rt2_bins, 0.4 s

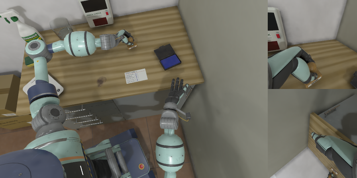R 624 207 162, 35 81 48, 51 27 -82, 28, tips 56 104 74, 26 144 97, 4 150 106, -18 142 101. L 540 565 75, 54 -19 -82, -32 -95 0, 8, tips 15 -35 124, 24 -58 124, 6 -59 125, -10 -42 56. Camera 355 -62 871, 8 39 -92, 91 -41 -9

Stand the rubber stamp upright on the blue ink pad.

0 128 128 128 128 128 128 180 128 128 128 128 128 128 128 128 128 128 128 128 172 76 135 128 129 120 255 128 129 129 128 127 129 128 128 128 128 127 128
